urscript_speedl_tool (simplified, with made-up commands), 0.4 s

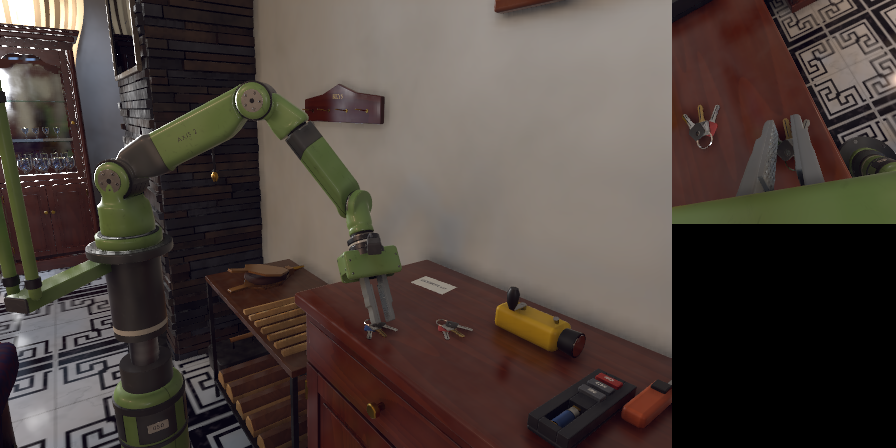R 90 371 674, 22 82 -53, -92 0 -38, 19. Camera 1216, 0 26 96, 100 -1 0

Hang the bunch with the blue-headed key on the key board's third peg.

speedl(in_tool([-0.008, -0.002, 0.050, 0.00, 0.00, 0.00]), a=5)
rq_move(210)
